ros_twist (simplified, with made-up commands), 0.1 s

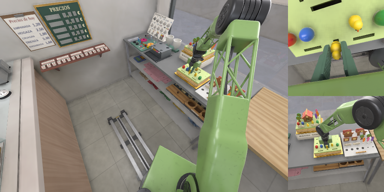R 949 224 79, 0 0 -100, -44 -90 0, 23. Camera 6 230 760, 54 29 -79, 47 -88 0

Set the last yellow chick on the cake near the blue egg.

twist: {linear: {x: 0.001, y: 0.000, z: -0.042}, angular: {x: 0.00, y: 0.00, z: 0.00}}
gripper: {position: 0.021}
